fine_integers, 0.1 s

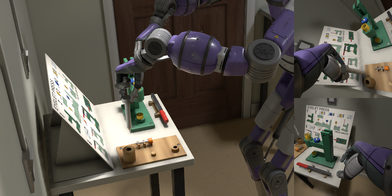R 472 -211 163, 0 47 -88, 100 0 0, 30, tips 15 25 125, 21 69 125, 4 70 125, -12 70 122. L 640 169 220, 30 17 -94, -50 87 0, 14, tips 15 -25 124, 16 -64 125, 7 -44 64, -10 -42 56. Base. Camera 832 1398 904, -18 -86 -49, -97 24 -7
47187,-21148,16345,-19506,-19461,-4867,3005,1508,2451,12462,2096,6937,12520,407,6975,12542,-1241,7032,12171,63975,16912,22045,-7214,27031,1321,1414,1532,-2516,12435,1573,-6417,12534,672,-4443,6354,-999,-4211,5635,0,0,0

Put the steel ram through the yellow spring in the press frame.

47163,-21167,16334,-19508,-19462,-4870,3006,1468,2429,12480,2093,6944,12518,410,6971,12546,-1240,7044,12171,62196,12763,25445,-7208,27049,1319,0,1628,-4274,11998,1816,-4680,11966,670,-4461,6290,-997,-4227,5590,21,5,3
